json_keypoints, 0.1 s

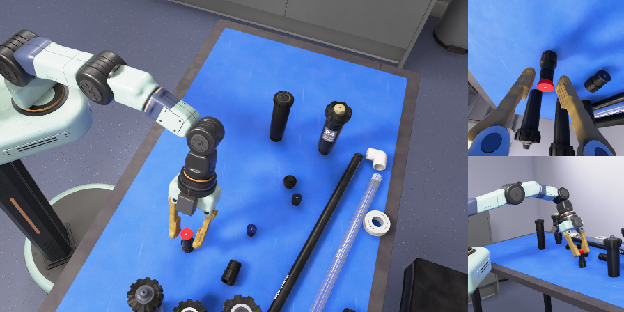R 241 -394 60, -30 -28 -91, 68 -74 0, 34. Camera 149 -726 828, 27 50 -82, 91 -42 5
{"arm": {"points": [276.7, -361.1, 169.8, 222.6, -374.7, 60.2, 259.0, -414.2, 60.3]}}

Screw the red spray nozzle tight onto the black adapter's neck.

{"arm": {"points": [276.1, -360.5, 169.7, 222.3, -375.0, 60.1, 259.4, -413.8, 60.2]}}
